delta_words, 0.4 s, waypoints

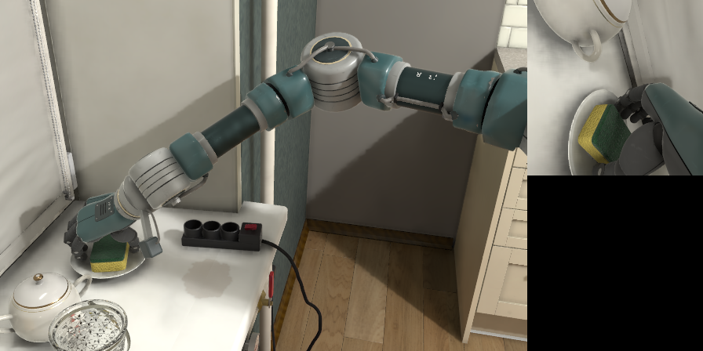R -265 620 819, -6 88 46, -99 1 -15, 71, tips 15 4 124, 21 90 125, 4 89 125, -13 91 121, -28 90 109. Camera 650, 0 50 87, 100 -1 0

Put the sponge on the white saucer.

R right 3 up 22 near 1t500501500i500500499m500499500r500500500l500500500
